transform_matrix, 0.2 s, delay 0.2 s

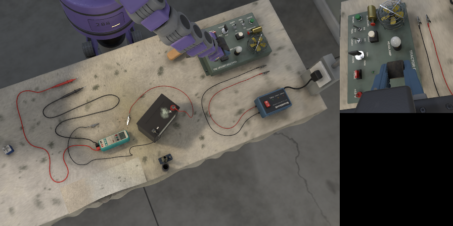R 427 419 129, -10 64 -76, 99 12 -3, 28. Camera 907 10 1303, -24 11 -97, 27 96 4
matrix: -0.073 0.992 -0.101 0.427 0.761 0.121 0.637 0.419 0.644 -0.031 -0.764 0.129; gripper: 0.028

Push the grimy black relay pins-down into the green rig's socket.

matrix: -0.063 0.993 -0.099 0.428 0.746 0.113 0.657 0.423 0.663 -0.032 -0.748 0.105; gripper: 0.000
